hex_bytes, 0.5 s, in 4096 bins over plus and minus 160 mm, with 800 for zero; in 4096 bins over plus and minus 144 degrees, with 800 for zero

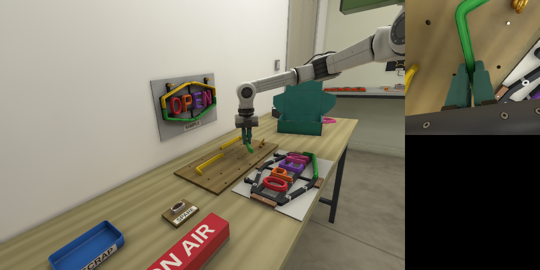R 172 327 800, 0 100 0, 100 0 -6, 11. Base. Camera 396, -3 33 94, 100 9 0

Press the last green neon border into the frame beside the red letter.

1759CB8097FF800519FFF800800800
